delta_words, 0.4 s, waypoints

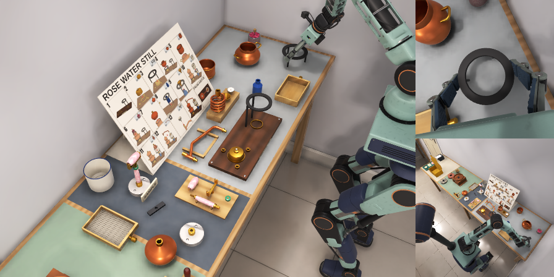R 372 1119 1551, -39 88 29, 60 0 80, 112. Base. Camera 1167, -1 74 68, 100 1 0

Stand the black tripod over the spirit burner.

R left 2 up 12 near 3 tipaway 0 close 10 B500500500
